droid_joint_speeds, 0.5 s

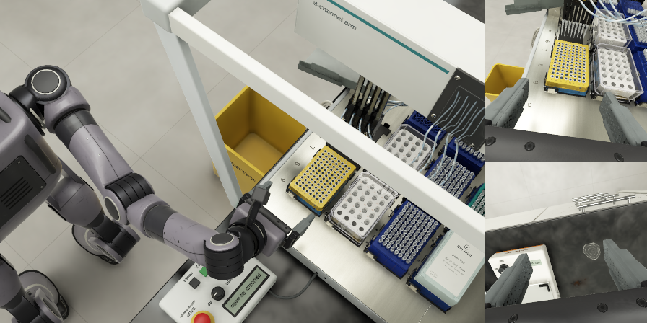R joints 134 41 -116 63 -63 109 -161, 486 -363 152, 0 0 -100, 0 100 0, 94. L joints 79 -12 16 46 98 105 59, 592 377 94, 0 84 -54, 100 -1 -1, 94. Torso joints 255. Camera 770 51 1041, -29 33 -90, 76 65 -1

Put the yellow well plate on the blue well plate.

[0.00, 0.00, 0.00, 0.00, 0.00, 0.00, 0.00, 0.00, 0.05, -0.07, -0.01, -0.05, -0.03, 0.07, 0.03, 0.00, 0.000]
